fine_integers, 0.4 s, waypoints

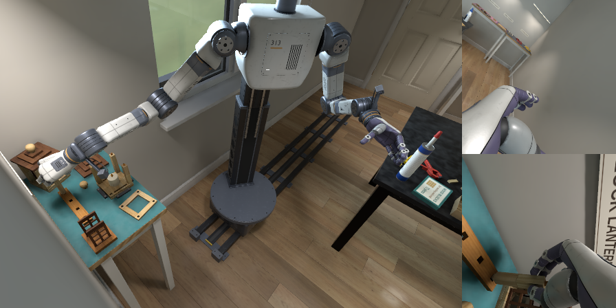R 305 -840 105, -46 -46 -76, 66 -75 6, 12, tips 15 34 124, 24 61 125, 7 61 125, -10 40 62, -21 40 56. L 528 206 319, 69 -71 -13, -72 -69 -1, 96, tips 15 12 123, 21 -106 124, 4 -106 125, -13 -107 122, -28 -104 102. Base. Camera 971 -423 815, -68 21 -70, 22 97 8
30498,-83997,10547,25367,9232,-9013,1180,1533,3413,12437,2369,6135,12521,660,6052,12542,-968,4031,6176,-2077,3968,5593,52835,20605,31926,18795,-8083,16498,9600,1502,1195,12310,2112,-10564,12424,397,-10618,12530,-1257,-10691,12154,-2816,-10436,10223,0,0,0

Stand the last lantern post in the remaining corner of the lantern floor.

31022,-82009,14767,25317,9337,-8976,0,1539,4535,12129,2276,5626,12416,603,5443,12326,-960,4116,5731,-2107,4067,5251,52824,20615,31929,18794,-8082,16499,9600,1502,1195,12310,2112,-10562,12425,397,-10616,12531,-1257,-10692,12153,-2815,-10435,10223,3,-1,-1
